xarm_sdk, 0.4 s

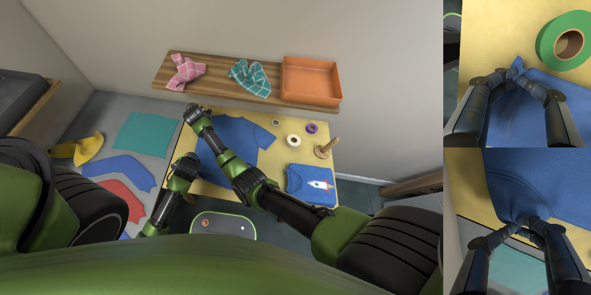R 605 218 57, 20 11 -97, -91 -36 -23, 0, tips 0 -7 142, 12 7 144, -12 7 144. L 345 175 16, -1 1 -100, 97 24 0, 0, tips 0 7 142, 12 -6 144, -12 -6 144. Base. Camera 96 10 801, 45 6 -89, 13 -99 0
right.set_servo_cartesian([605.1, 218.4, 56.6, -167.0, 1.6, -68.2])
right.set_gripper_position(0)
right.move_thumb(0.0, -6.7, 141.9)
right.move_index(11.5, 7.1, 143.9)
right.move_middle(-11.5, 7.5, 143.8)
left.set_servo_cartesian([345.2, 174.7, 16.4, -179.8, -0.5, 103.6])
left.set_gripper_position(0)
left.move_thumb(0.0, 6.8, 142.4)
left.move_index(11.5, -6.4, 144.2)
left.move_middle(-11.5, -5.9, 144.1)
base.move(0.0, 0.0, 0.0)

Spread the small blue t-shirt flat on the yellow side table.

right.set_servo_cartesian([604.0, 194.1, 77.4, -161.2, 3.5, -70.9])
right.move_thumb(0.0, 8.2, 133.9)
right.move_index(11.5, -4.1, 138.9)
right.move_middle(-11.5, -4.0, 138.8)
left.set_servo_cartesian([343.2, 168.4, 31.2, -179.9, -2.6, 101.3])
left.move_thumb(0.0, -8.5, 134.5)
left.move_index(11.5, 6.6, 138.3)
left.move_middle(-11.5, 5.6, 138.8)
base.move(0.0, 0.1, 0.0)
